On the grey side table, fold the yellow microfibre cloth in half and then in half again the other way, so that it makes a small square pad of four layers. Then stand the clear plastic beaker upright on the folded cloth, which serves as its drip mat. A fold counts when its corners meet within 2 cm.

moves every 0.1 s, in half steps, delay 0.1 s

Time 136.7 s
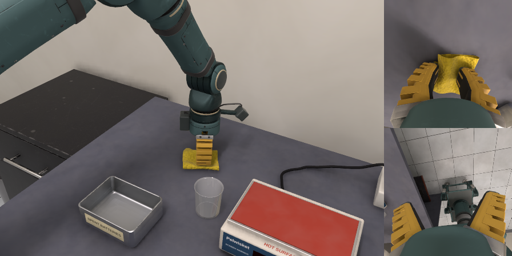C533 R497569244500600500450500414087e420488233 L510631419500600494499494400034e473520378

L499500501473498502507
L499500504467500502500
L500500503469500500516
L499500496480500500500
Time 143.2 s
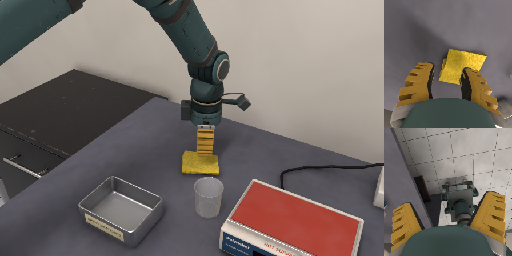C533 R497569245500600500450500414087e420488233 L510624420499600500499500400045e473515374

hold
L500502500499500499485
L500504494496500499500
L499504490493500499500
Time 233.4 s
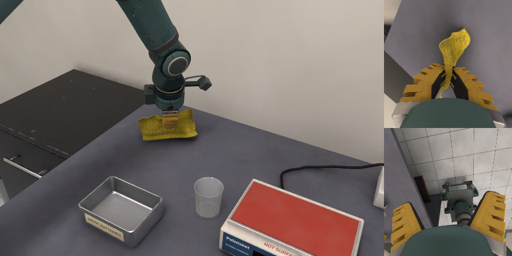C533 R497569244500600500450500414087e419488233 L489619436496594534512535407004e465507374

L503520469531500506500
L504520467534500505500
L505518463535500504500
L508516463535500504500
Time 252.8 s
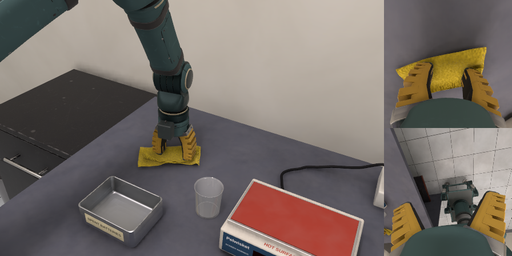C533 R497569244500600500450500414087e419488233 L493631421501600500594499467050e471515376

hold
hold
hold
L504504499500500500503
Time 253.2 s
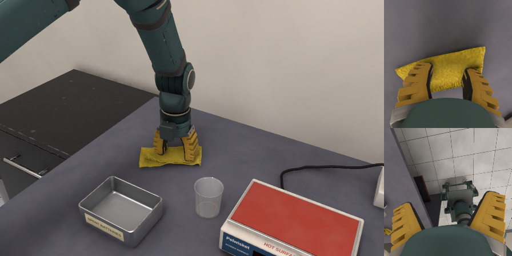C533 R497569244500600500450500414087e419488233 L494631421501600500594499467050e471515375

L508504497500500500508
L510504496
L510506496499500499512
L508504497
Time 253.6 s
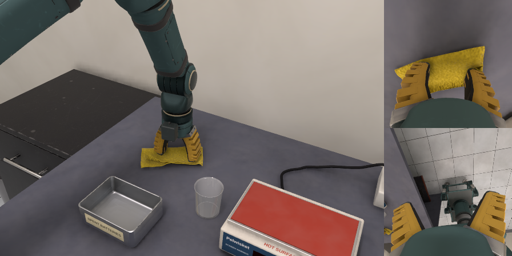C533 R497569244500600500450500414087e419488233 L495631421500600500594500467059e472515375

L507504496500500500503
L508504497
L508504497500500500503
L508506497
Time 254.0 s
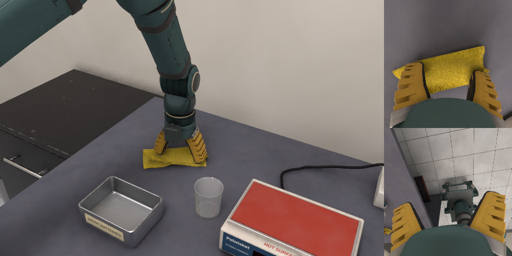C533 R497569244500600500450500414087e419488233 L497632420501600500594499467072e473516374

L507504496
hold
hold
hold
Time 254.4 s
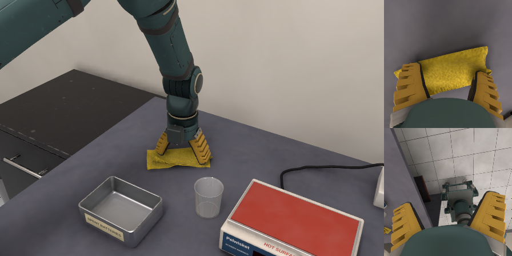C533 R497569244500600500450500414087e419488233 L498632419501600500594499467073e473517374

L501488499
L500472500
L496462499500504500500
L489458497500512500504
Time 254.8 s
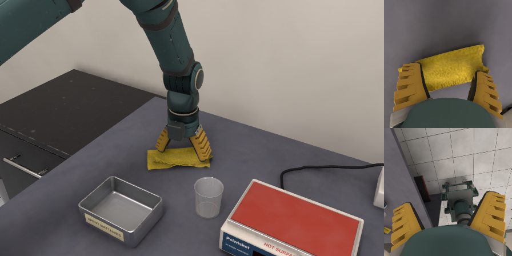C533 R497569244500600500450500414087e419488233 L498628419501600500594499466073e472513373

L480458494500524500500
L472460494500536500509
L463458492500546500500
L458456489501550501503
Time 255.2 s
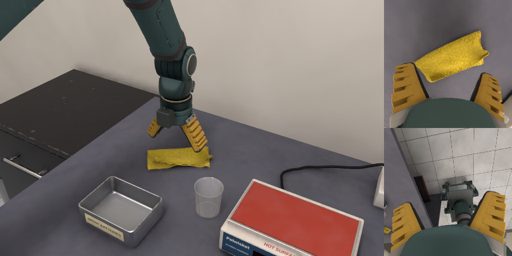C533 R497569244500600500450500414087e419488233 L492619418501600500583499445082e465504372

L460458489500548503500
L465464490499544501500
L473474493500532500500
L482482493500522500500
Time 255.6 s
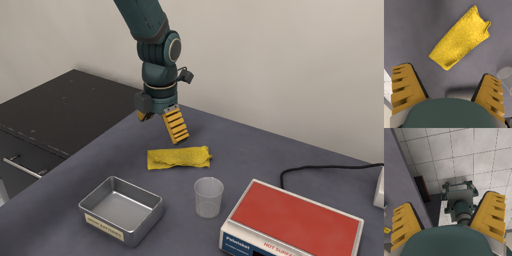C533 R497569244500600500450500414087e419488233 L485611416500600500563500422085e457496371

L490490496500512500500
L497496500
hold
hold
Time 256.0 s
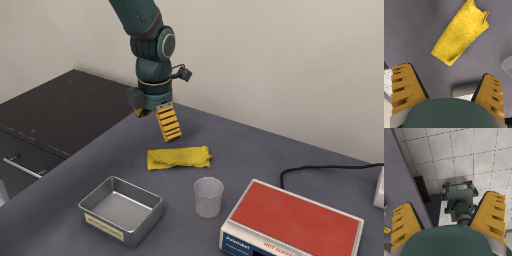C533 R497569245500600500450500414087e419488233 L484610415500600500558500419085e456495371

L500506497499510501495
L500512497499524501482
L499522496500538500500
L500526494501548499467
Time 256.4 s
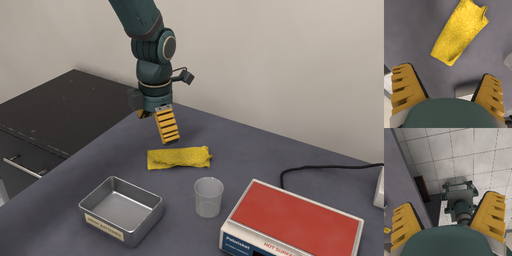C533 R497569244500600500450500414087e419488233 L484612415500600500545500411074e456496372

L500530492500554500500
L500530492500556500485
L500532492500558500500
L500530492500556500489
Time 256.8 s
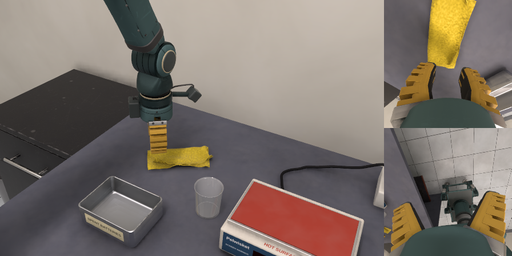C533 R497569244500600500450500414087e419488233 L483618413500600500512500401041e457498375

L499526493500550500500
L499524496500538500500
L500526497500520500500
L501532499
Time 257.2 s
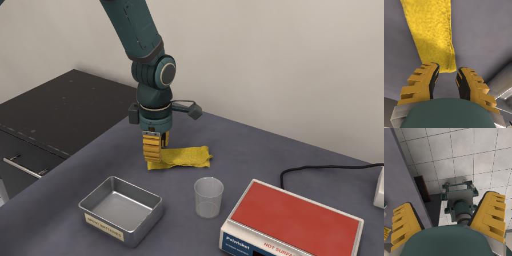C533 R497569244500600500450500414087e419488233 L483624412500600500479500402032e457502378

L500534500
L500530500500500500500
L500518500
hold
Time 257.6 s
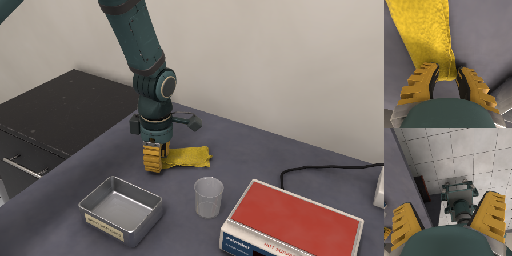C533 R497569244500600500450500414087e419488233 L484630412500600500478500402032e459507381

L500500500
hold
L500500500500500500493
hold
L500498500500500500487
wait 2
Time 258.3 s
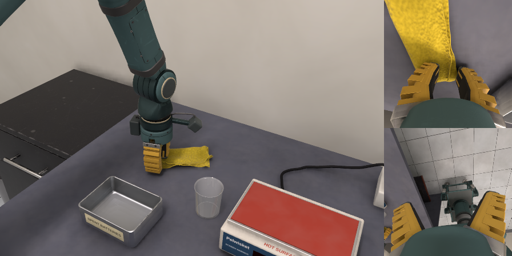C533 R497569244500600500450500414087e419488233 L484630412500600500479500402022e459507381

hold
L500500500500500500492
L500502500
L500504500500500500485
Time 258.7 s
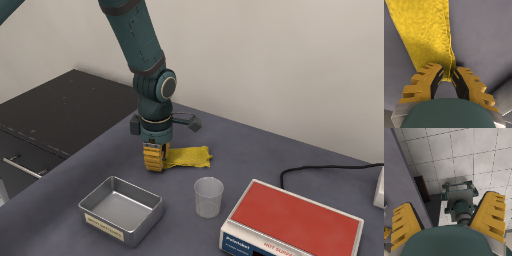C533 R497569244500600500450500414087e419488233 L484630412500600500479500402015e459507381

L500504500
L500504500
hold
hold
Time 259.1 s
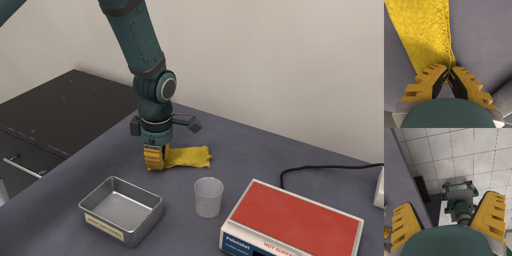C533 R497569244500600500450500414087e419488233 L484631412500600500478500402000e460507381

hold
hold
hold
hold
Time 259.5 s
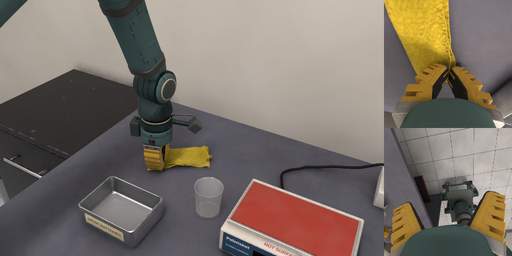C533 R497569244500600500450500414087e419488233 L484631412500600500479500402000e460507381

hold
hold
hold
hold
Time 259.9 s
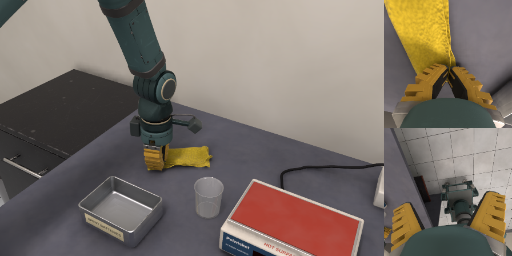C533 R497569244500600500450500414087e419488233 L484631412500600500479500402000e460507381

hold
hold
hold
hold
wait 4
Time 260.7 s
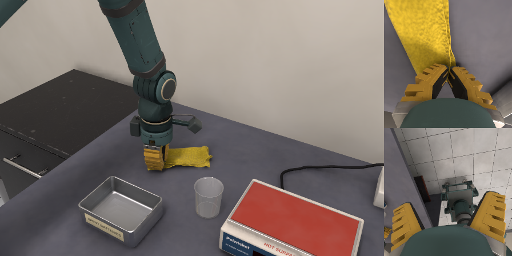C533 R497569244500600500450500414087e419488233 L484631412500600500479500402000e460507381

hold
hold
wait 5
L500484503500498500500
L499470507500494500500
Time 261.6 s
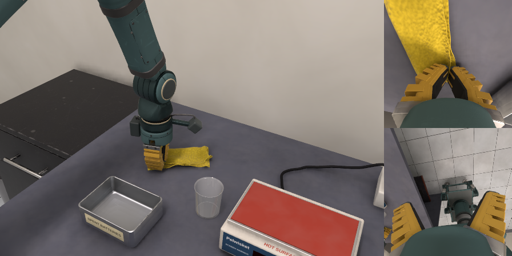C533 R497569244500600500450500414087e419488233 L484631412500600500479500402000e459506381

L496460516500488500500
L494458523500482500500
L493462533497476500500
L492468540494472500500
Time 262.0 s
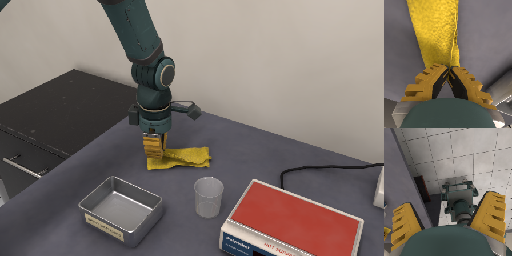C533 R497569244500600500450500414087e419488233 L483622416500600500489500401000e456502379

L487480547489466500500
L488486555484460499500
L486500557477458497500
L485510555472458494500
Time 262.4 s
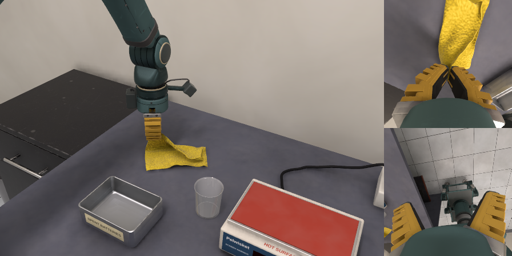C533 R497569244500600500450500414087e419488233 L480618424501600493511493401000e454503382

L485520552469462492500
L486526548467466487500
L487532538470472487500
L489532528474480489500
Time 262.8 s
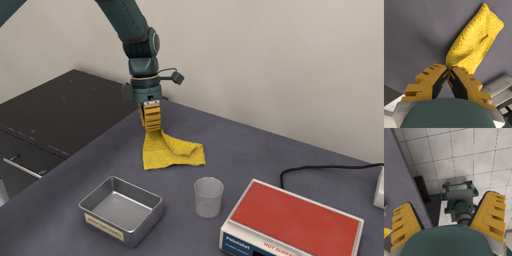C533 R497569244500600500450500414087e419488233 L477623436513595470538468413000e449518396

L492532520479486490500
L494532514483490492500
L496520507491494494500
hold
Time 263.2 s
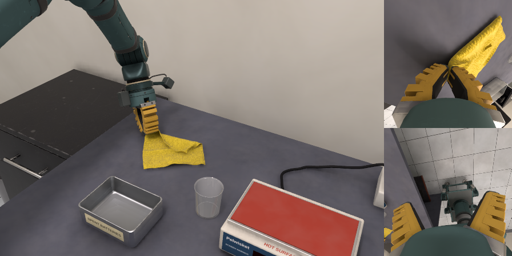C533 R497569245500600500450500414087e419488233 L475629440522588459543453423000e446527403

hold
hold
hold
hold
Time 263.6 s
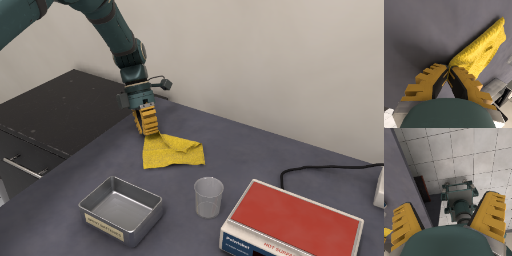C533 R497569244500600500450500414087e419488233 L475629440523588459544453423000e446527403

L500500500
hold
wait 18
L500496500500500500526
L500492500500500500530
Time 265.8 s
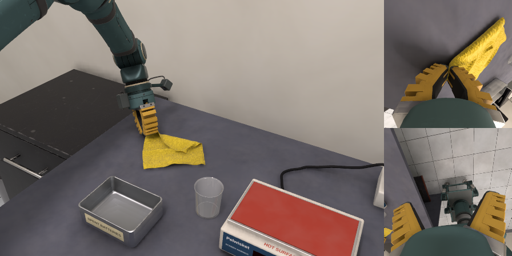C533 R497569244500600500450500414087e419488233 L475629440523588459543453423000e446527403

L497488506
L494484511500500500537
L493474513
L496464510500502500511
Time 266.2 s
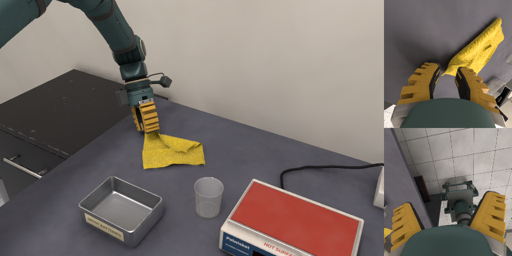C533 R497569244500600500450500414087e419488233 L474626442523588459544453423038e445525402

L501458501506506503500
L506456491513512504510
L514462477523522506500
L521472467530532507511
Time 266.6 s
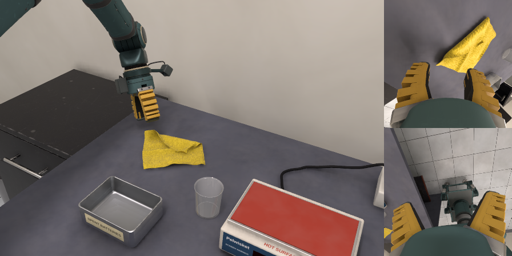C533 R497569244500600500450500414087e419488233 L475618441519591463539459418062e447516397

L527478459534538508500
L527478459535538510508
L525478460535536510500
L522482463531532508505
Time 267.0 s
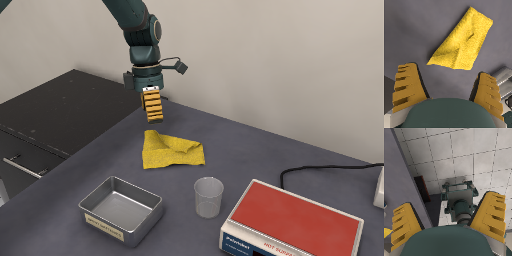C533 R497569244500600500450500414087e419488233 L480613433506598484518483403082e451504386

L520486472524524507500
L514490480517518506500
L507494490508510503500
L501498496504504501500
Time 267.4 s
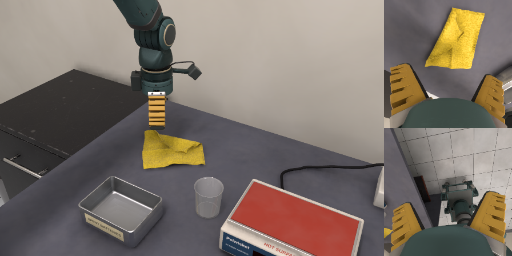C533 R497569244500600500450500414087e419488233 L484610428500600499501499400087e453499379

hold
hold
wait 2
L508510497497508500490
L520520494497516500471
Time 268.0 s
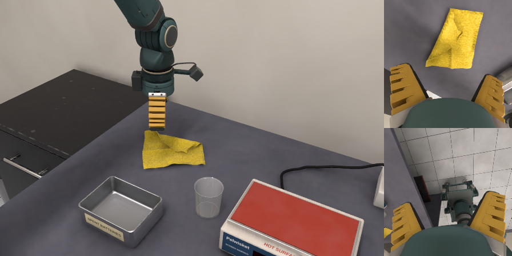C533 R497569244500600500450500414087e419488233 L484610428500600500500500400087e453500379

L532532490497528500500
L542538486496536501460
L544540484496538501473
L544540484494538500483
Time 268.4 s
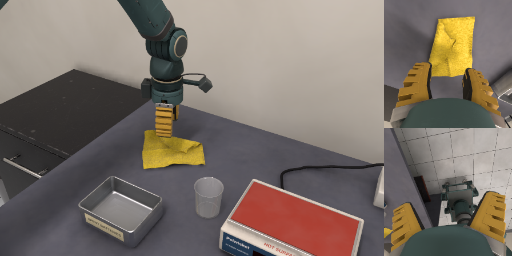C533 R497569244500600500450500414087e419488233 L491617425499600497479497402041e458506382

L535538487494532500500
L523532491497524500500
L513530496
L506532497500504500500
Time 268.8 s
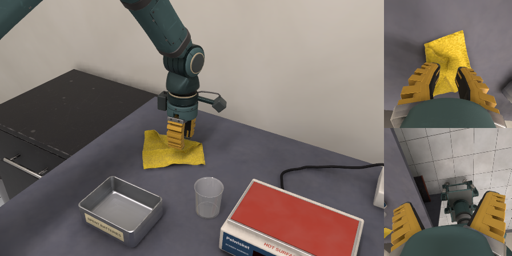C533 R497569245500600500450500414087e419488233 L497624423498600495460494408030e461512384

L503532500
L500528500500500500494
L500518503
L501508504501500499488
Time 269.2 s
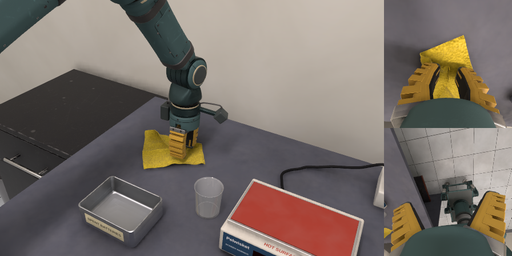C533 R497569244500600500450500414087e419488233 L498630423497600495458494409030e463517386

L503504506500500500500
L503504506499500501490
L501504504497500503490
L501502504496500501500
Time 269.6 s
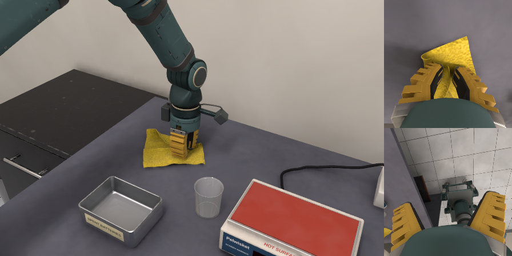C533 R497569244500600500450500414087e419488233 L499631424498600495458494409019e463518386

hold
hold
hold
hold
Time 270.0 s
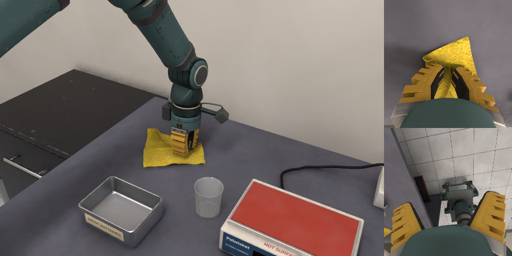C533 R497569244500600500450500414087e419488233 L499631425497600493458493409014e463518387

hold
hold
L500504503503500500493
L501504507504500499493
L501504504504500499493
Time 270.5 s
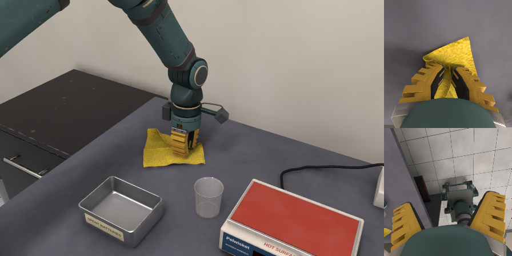C533 R497569244500600500450500414087e419488233 L499631425498600494458494409014e463518386

L500504503
hold
hold
hold
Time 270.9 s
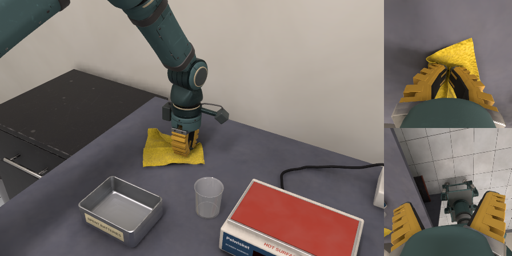C533 R497569244500600500450500414087e419488233 L499631425498600496458496409006e463518386

hold
L500490503503498500500
L500478506506498497500
L504468513506498497500
L506468517504496499500
L511470528500492500500
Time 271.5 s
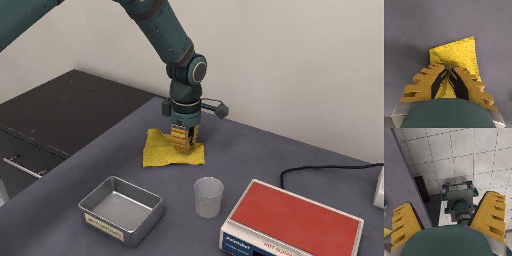C533 R497569244500600500450500414087e419488233 L500626427500600499459499409006e462515385

L514476537494490503500
L516484544490490504493
L517494548487490504500
L516506547483490506500
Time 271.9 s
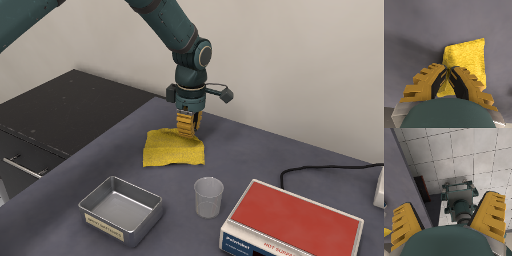C533 R497569244500600500450500414087e419488233 L503622435498600495466494406006e463520388

L517514542482492507500
L514522540482492507500
L510528532484492504500
L507530524489494503500
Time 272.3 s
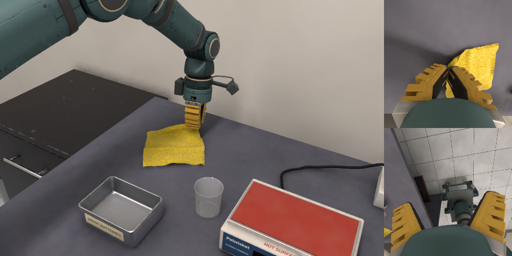C533 R497569244500600500450500414087e419488233 L505624443494598483472482406000e464533394

L506526514493498501500
L503516506
L501506501
hold
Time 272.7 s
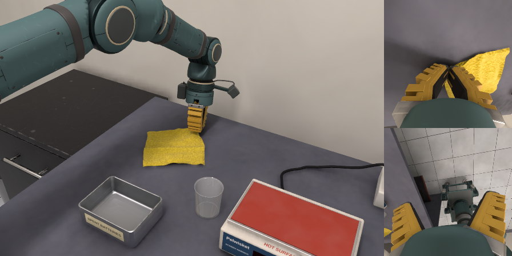C533 R497569245500600500450500414087e419488233 L506630447493597477474476406000e464545397

hold
hold
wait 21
L500496500500500500526
L500492500500500500530
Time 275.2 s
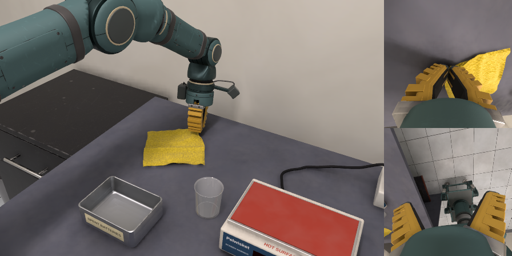C533 R497569244500600500450500414087e419488233 L507629447493597477474476406000e464545397

L500488503
L500484503500500500538
L501472504
L499460501500498500515
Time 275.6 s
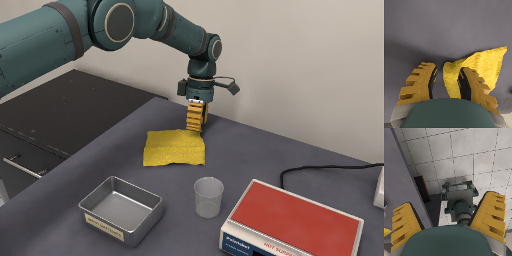C533 R497569245500600500450500414087e419488233 L507626447493597477474476406039e464543397

L484448490504492499500
L469442475510486499513
L452444461516480499500
L440452449518474499512
